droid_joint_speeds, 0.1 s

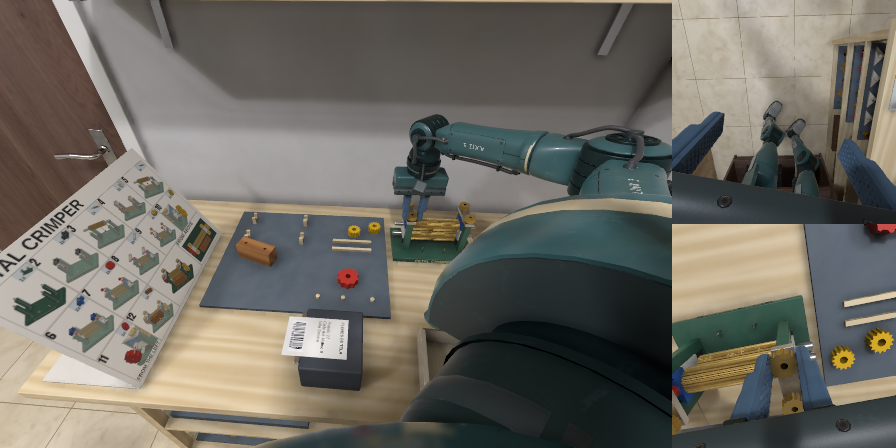R joints 40 82 -50 79 -95 79 -140, 391 -576 129, 0 0 -100, 70 72 0, 24. L joints 101 77 -87 121 -81 100 -105, 360 329 299, 0 0 -100, 49 -87 0, 110. Torso joints 507. Base. Head -42 41. Camera 92 -57 593, 56 -51 -66, -67 -74 0

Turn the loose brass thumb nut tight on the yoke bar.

[-0.04, -0.01, 0.05, -0.01, 0.00, 0.01, 2.10, 1.00, 0.00, 0.00, 0.00, 0.00, 0.00, 0.00, 0.00, 0.00, 0.000, 0.000, 0.000, 0.00, 0.00, 0.00]
